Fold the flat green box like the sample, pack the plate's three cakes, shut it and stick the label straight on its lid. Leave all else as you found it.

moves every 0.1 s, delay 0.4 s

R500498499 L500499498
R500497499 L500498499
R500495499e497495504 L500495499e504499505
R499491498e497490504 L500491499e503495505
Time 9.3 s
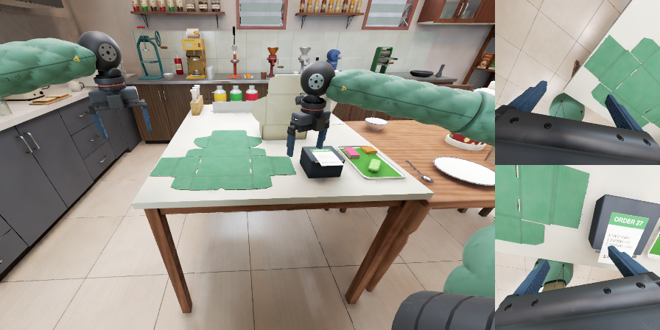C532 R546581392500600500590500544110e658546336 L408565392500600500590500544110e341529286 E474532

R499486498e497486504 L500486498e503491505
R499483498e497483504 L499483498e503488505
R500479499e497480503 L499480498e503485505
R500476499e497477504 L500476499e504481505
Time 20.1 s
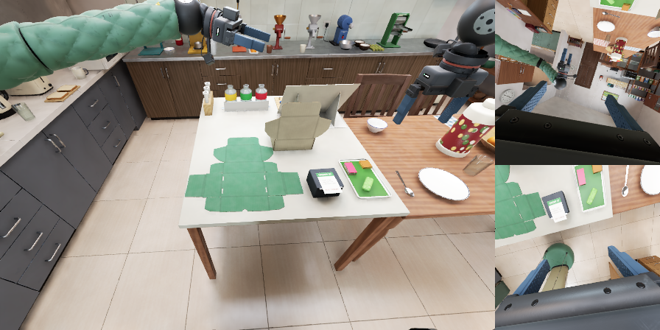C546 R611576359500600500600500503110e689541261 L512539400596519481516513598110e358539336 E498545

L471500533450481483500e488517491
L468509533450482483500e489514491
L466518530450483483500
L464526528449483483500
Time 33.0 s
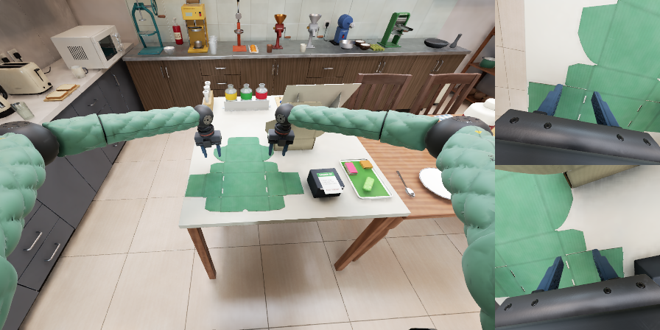C546 R535667426493600500600507502055e630580343 L459667425507600500600493503055e366579339 E498545

hold
hold
R498523497 L498523496500500501500
R497545496 L497545494
R497548495 L497548494e514526502
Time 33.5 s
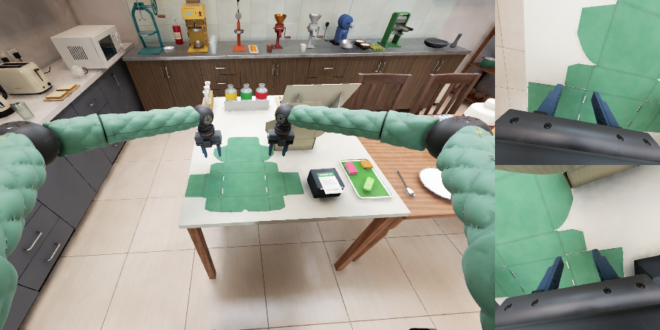C546 R535667426493600500600507502055e630580343 L459667425507600500600493503055e366579339 E498545

R498529499500499501500 L499530499
R498519499e486512504 L500520498
R500517498 L501517497
R500509498 L500509498
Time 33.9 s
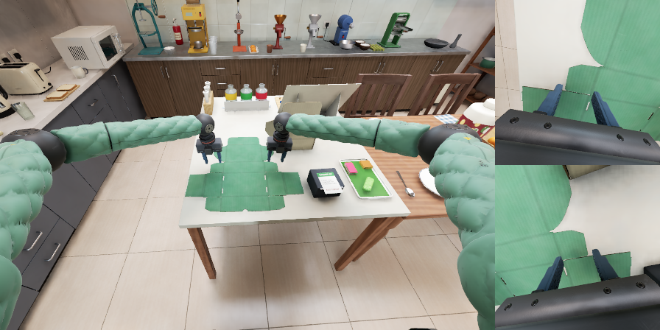C546 R534679426493600500600507502055e628585343 L458679424506600500600494503055e367584339 E498545

hold
hold
hold
R494500499 L504500500
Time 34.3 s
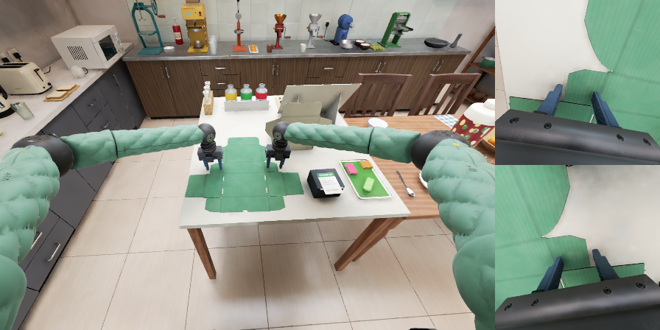C546 R534688425492600499600508503055e626590343 L458688423506600500600494503055e369589338 E498545

R489501499 L507501500
R488501497500500500500 L505501497
R490500494 L500500494
R490500490 L495500490
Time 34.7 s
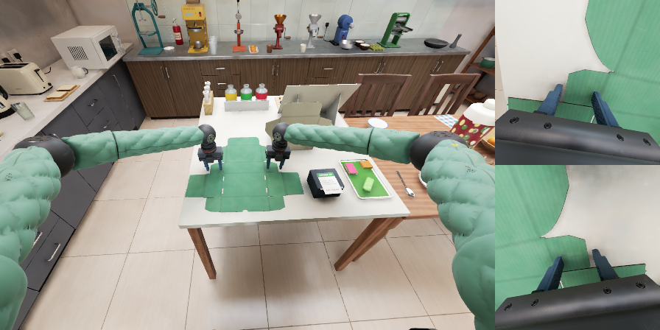C546 R534688425492600500600508503055e625591343 L458688423506600500600494503055e370590339 E498545

R487500487 L493500487
R487500486 L492501487
R488500488 L494501489
R491500492 L497501493
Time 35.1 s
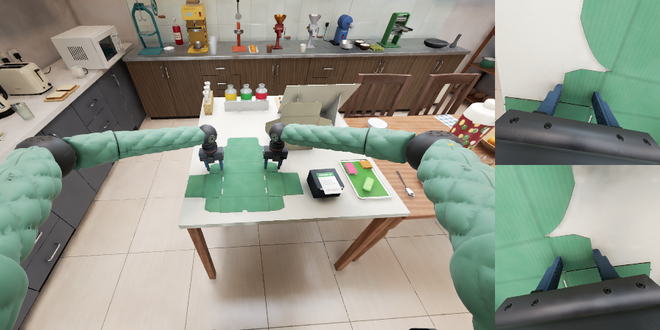C546 R531688425494600500600506503057e623591344 L459689423505600501600495502056e370590339 E498545

hold
hold
hold
R496500499 L502501499
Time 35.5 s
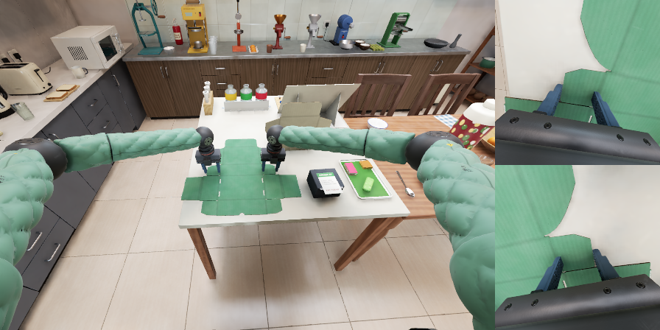C546 R528688421494600500600506503057e623591344 L456688419505600501600495502056e366590336 E498545

R497500500 L503500500
R497498500 L503498500
R497494500 L502495500
R496490499 L503491500
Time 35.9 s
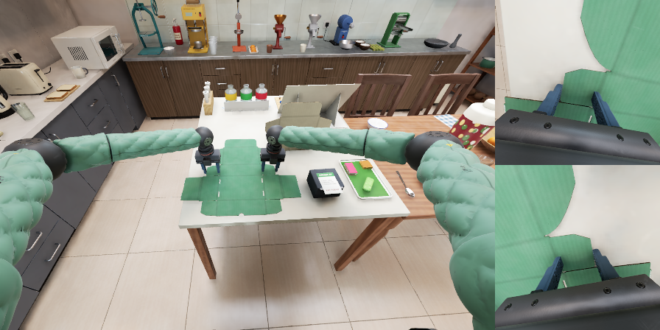C546 R528688421494600500600506503057e623591344 L456689419505600501600495502056e366590336 E498545

R496487498e495497504 L504487499
R495485497 L505484498e506497505
R495485498 L505484498e507496506
R501493498 L500492498
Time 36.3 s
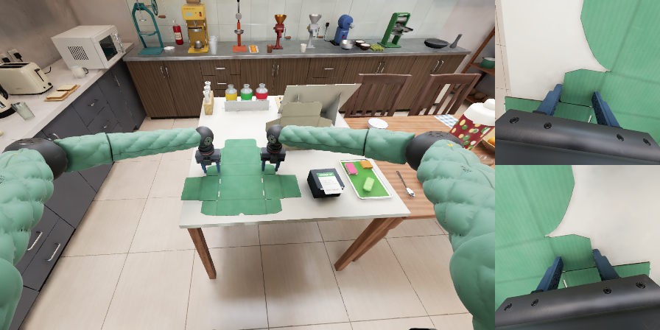C546 R528688421494600499600506502056e624591344 L456688419505600500600495503057e366590336 E498545

R507503499 L493503498
R507511499500500503500 L493511499500500497500
R503513499500500504500 L497513500500500496500
R497508499500500506500 L503508499500500494500
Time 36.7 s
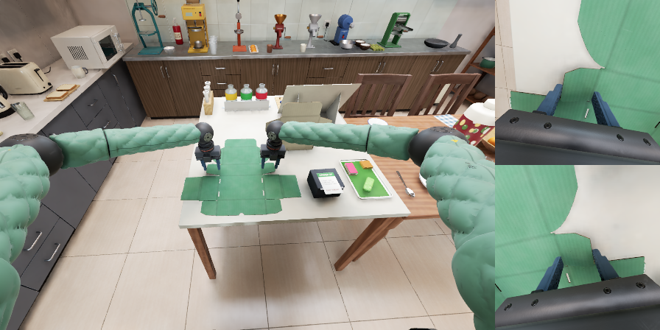C546 R527683421493600500600507503056e624588344 L457683419506600500600494503056e365587336 E498545

R493499499500500507500 L507499499500500493500
R494491498500500509500 L507490499501500491500
R494483498500500511500 L507484499501500489500
R489476499500500512500 L511477499501501488500
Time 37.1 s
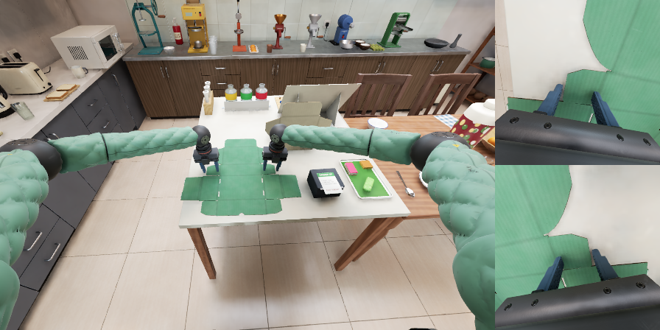C546 R529687421489599499599511503055e626591342 L455688419510600500599490503055e364589335 E498545

R484474498500500511474e499502500 L516474499500501489474e501502500
R477475498500500509500 L523475499500500491500e507501505
R474478499500500507500 L527478500500500493500e511503507
R473486498 L528486500500500496500e516505510
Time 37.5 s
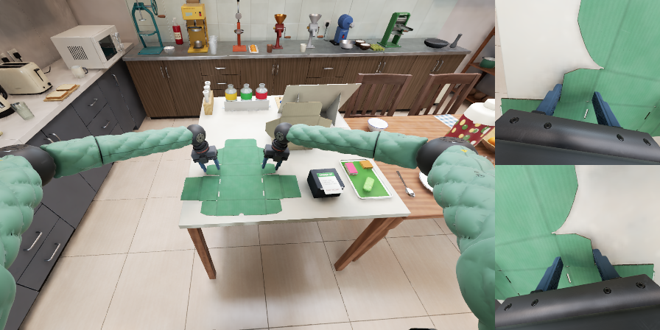C546 R527683421477597499597523502058e630593339 L457684419522597501597478503058e360591332 E498545

R471493498500500502500 L529494500e521506513
R470503497500500502500 L530504500500500498500e524510513
R470510498500500502500 L530511499
R477518498500500502500 L523518499501500498500
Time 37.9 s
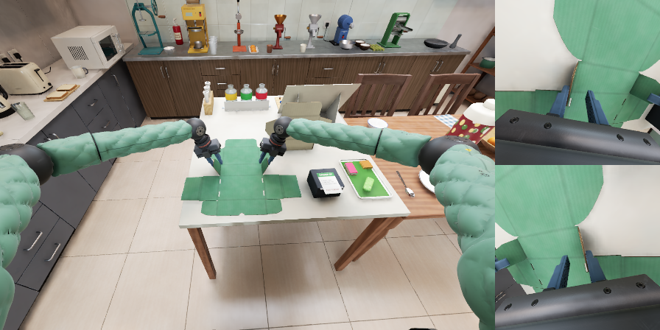C546 R518674421466594499594534502032e631592339 L465675419533595500594467502032e360590331 E498545

R485520498500500503500 L515520499501500497500
R493519498 L507518499
R498512499 L503513499
R500506499 L500506499
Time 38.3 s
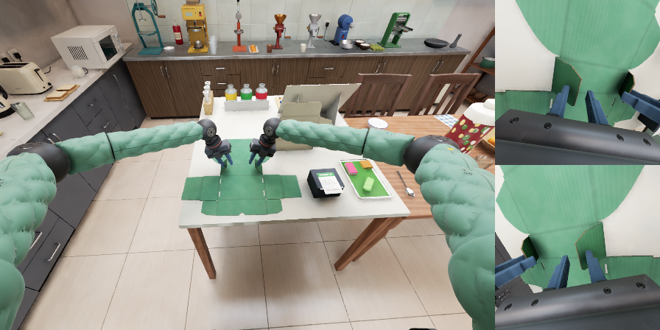C546 R506677421464593499593536502032e623594343 L478677420535594500594465502032e367593336 E498545

R501500499 L499500499
R503488499500500498500 L496488499500500502500
R507476499500500495500e497485507 L493476499500500504500e503486507
R515469499501500493500e501478507 L485468499500500507500
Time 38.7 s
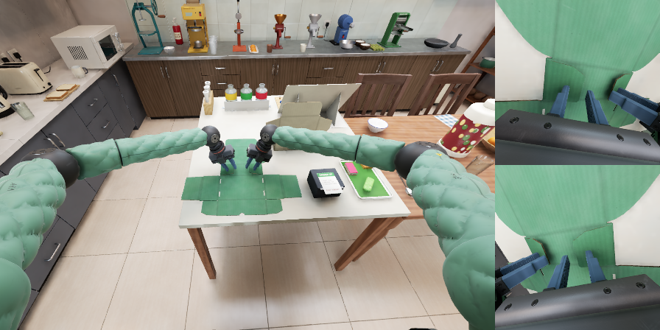C546 R504684420462592499592538502031e620599343 L480684420537593501593463502032e370598336 E498545

R524468497501500491500e507476504 L476468495500500509500
R534475485500500491500e516481497 L467475482500500510500
R539481470500500490523e524484491 L464481467499500510523
R535492457500500491500e526489487 L469492456499500509500
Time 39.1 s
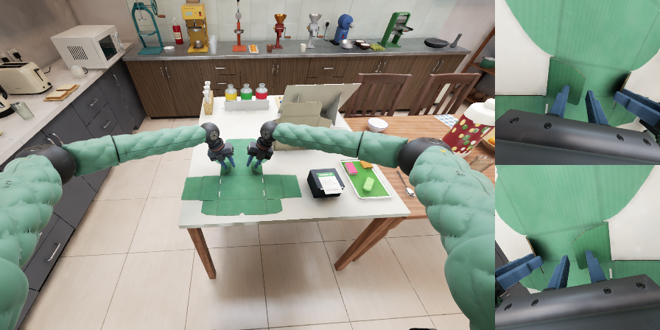C546 R506678420466594499594534502032e621596343 L478679419534594501594466502032e369595336 E498545

R527500451500500492500e523495486 L476500450499500507500
R521506447499500494500e520500486 L482506445499500506500
R516509447499500495500e516503487 L487509446500500506500
R513514446500500495500e513506488 L490514446500500505500
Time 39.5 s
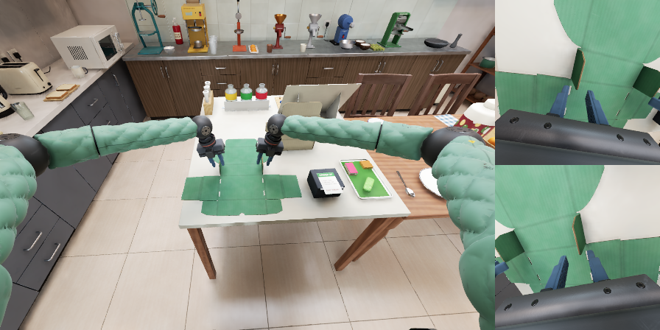C546 R519669412479598500598521502048e630586341 L465670411520598501598480502032e360584333 E498545

R511516447500500496500e512508488 L492516447499500504500
R509519447499500496500e510511489 L494519446499500504500
R507518451499500497500e508511490 L496518451
R504512468 L498511468499500502500
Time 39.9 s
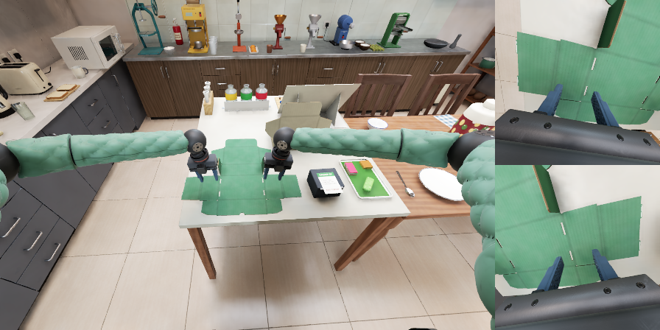C546 R528672391487599500599513502055e642584334 L458673389511599501599489502055e349582326 E498545

L499504487
hold
hold
hold
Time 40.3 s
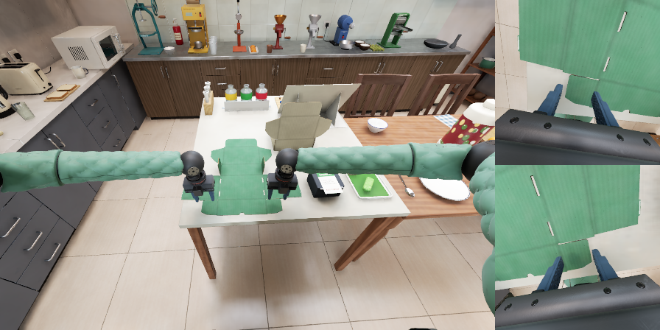C546 R531680371492600500600508502055e647587329 L455680369507600501600493503055e343585319 E498545

hold
R500506498 L501506499
R501514499 L502514499
R501519500 L502519500
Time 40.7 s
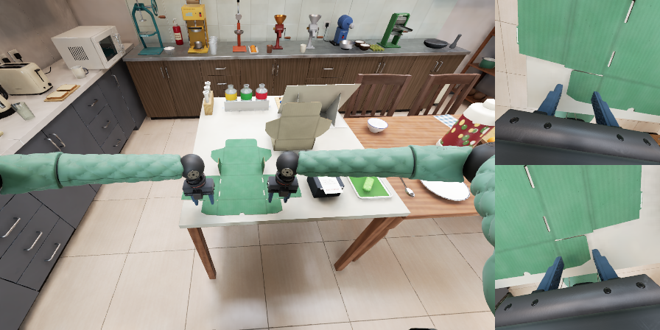C546 R531681370492600499600508502055e648587328 L455681368506600500600494503055e343585318 E498545

R500517501 L503517500
R496511499 L506511499
R492503498 L509502499
R492498498 L508498499
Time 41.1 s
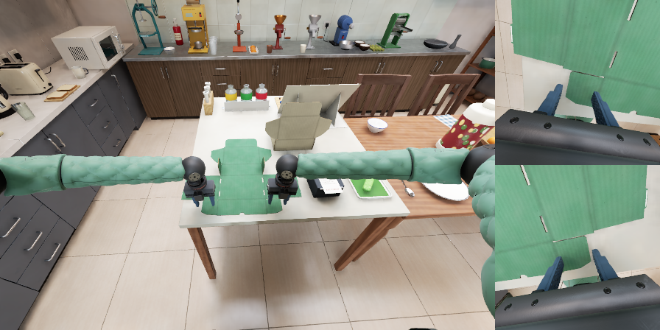C546 R531685370492600499600508502055e648589328 L456685368506600500600494503055e343587319 E498545

R495495499 L504495500
R497491499 L503491500
R496487499 L504487499
R495485498e496494505 L505485498e502494504
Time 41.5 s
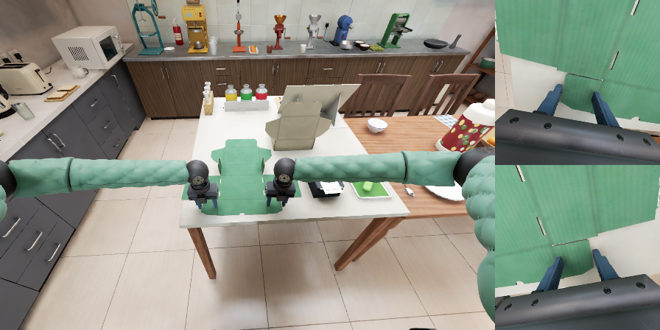C546 R530688370493600500600507502056e646592329 L458688368505600500600495503057e346590321 E498545

R495486498 L505485499
R501493499 L499493499
R507503499 L493503499
R507510500500500502500 L493511499500500497500
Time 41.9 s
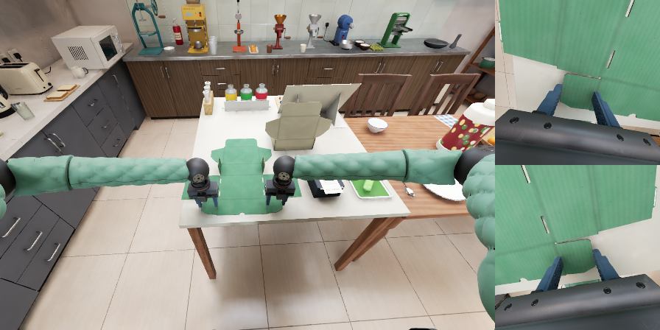C546 R529685370493600499600507502057e646591329 L458685368505600500600495503057e346589320 E498545

R503512499500500504500 L498512499501500495500
R497508499500500506500 L503508498501500494500
R493500498500500508500 L507500499501500493500
R493490499500500510500 L507491499500500491500
